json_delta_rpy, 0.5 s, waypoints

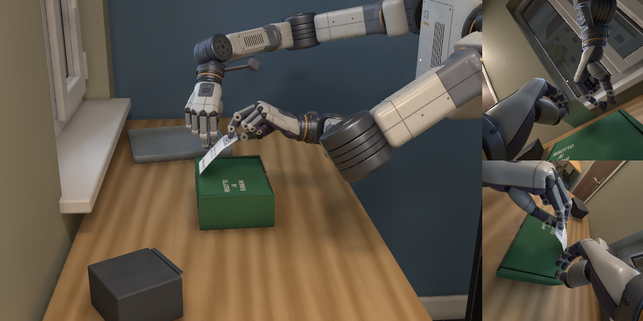R 598 -100 120, 0 1 -100, 23 97 1, 6, tips 15 36 124, 24 58 125, 6 57 125, -10 40 66, -22 39 59. L 548 -18 162, 86 3 -50, -50 -1 -86, 0, tips 15 -42 124, 24 -53 125, 6 -53 125, -10 -42 57, -22 -42 52. Base. Camera 620 1270 579, -6 -94 -35, -100 7 0

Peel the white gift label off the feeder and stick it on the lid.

{"right": {"position": {"x": -0.2, "y": 0.6, "z": -0.1}, "thumb": {"thumb_x": -0.1, "thumb_y": 0.8, "thumb_z": -0.5}, "index": {"index_x": -0.9, "index_y": -0.7, "index_z": -0.6}, "middle": {"middle_x": -0.1, "middle_y": 0.0, "middle_z": -0.5}, "ring": {"ring_x": -0.1, "ring_y": 0.2, "ring_z": 0.0}, "little": {"little_x": 0.4, "little_y": 0.0, "little_z": -0.1}}, "left": {"position": {"x": -0.6, "y": -4.6, "z": -1.0}, "rotation": {"roll": 0.0, "pitch": -0.2, "yaw": -0.6}, "thumb": {"thumb_x": 1.3, "thumb_y": -11.4, "thumb_z": -4.3}, "index": {"index_x": -1.6, "index_y": 6.8, "index_z": -2.8}, "middle": {"middle_x": 0.1, "middle_y": 5.6, "middle_z": -3.6}, "ring": {"ring_x": -0.1, "ring_y": -0.2, "ring_z": -0.2}, "little": {"little_x": 0.3, "little_y": 0.0, "little_z": 0.0}}, "base": {"forward": 0.0, "left": 0.1, "turn_left": 0.0}}
